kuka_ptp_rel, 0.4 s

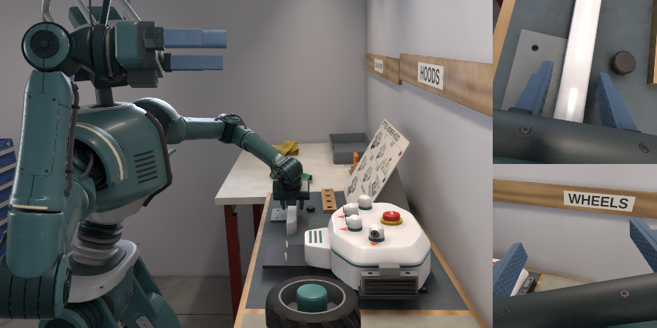R joints 42 68 34 122 -98 84 2, 374 -398 545, 97 22 -7, 23 -94 25, 110. L joints 74 59 -97 104 -130 105 138, 423 425 39, -2 67 -75, 100 1 -2, 46. Torso joints 425. Base. Camera 499 -1030 550, -14 96 -24, 99 13 -7

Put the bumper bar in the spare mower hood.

L: PTP_REL {A1 -0.89, A2 -0.46, A3 -0.27, A4 -0.77, A5 -0.53, A6 -0.86, A7 0.40}
